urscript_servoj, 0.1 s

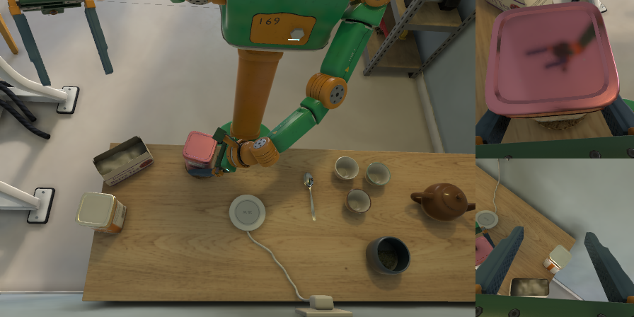R joints -31 80 92 102 -73 95 -25, 339 -357 418, 79 28 -55, 47 -85 25, 80. L joints 47 -13 -61 43 -100 60 -73, 324 -188 40, -20 -70 -68, -96 27 0, 80. Torso joints 823. Camera 642 -131 819, -38 6 -92, 0 100 7
servoj([-0.5354, 1.3920, 1.6068, 1.7761, -1.2742, 1.6653, -0.4383]) # right
rq_move(0) # right
servoj([0.8189, -0.2238, -1.0704, 0.7505, -1.7401, 1.0408, -1.2694]) # left
rq_move(0) # left
set_torso([0.823])

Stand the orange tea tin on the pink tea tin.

servoj([0.8169, -0.2204, -1.0724, 0.7596, -1.7427, 1.0406, -1.2629]) # left
